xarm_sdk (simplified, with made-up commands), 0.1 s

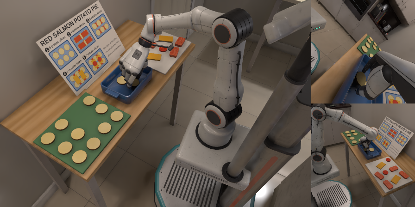R 506 -68 44, 21 -2 -98, 11 99 0, 31, tips 21 30 176, 21 102 178, 9 62 97, -14 58 87, -30 57 78. Base. Camera 97 678 909, 23 -59 -77, -92 -39 3
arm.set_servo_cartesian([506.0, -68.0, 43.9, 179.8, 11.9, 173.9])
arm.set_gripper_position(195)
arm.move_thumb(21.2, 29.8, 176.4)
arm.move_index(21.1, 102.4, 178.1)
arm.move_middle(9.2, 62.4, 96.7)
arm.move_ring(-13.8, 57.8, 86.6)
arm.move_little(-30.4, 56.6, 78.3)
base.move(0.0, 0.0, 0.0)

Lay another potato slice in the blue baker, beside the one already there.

arm.set_servo_cartesian([505.6, -68.4, 32.3, 180.2, 11.7, 174.1])
arm.set_gripper_position(102)
arm.move_thumb(21.2, 31.8, 176.4)
arm.move_index(21.1, 100.4, 178.1)
arm.move_middle(9.2, 62.4, 98.7)
arm.move_ring(-13.8, 57.8, 87.6)
arm.move_little(-29.4, 56.6, 79.3)
base.move(-0.1, 0.2, 0.0)
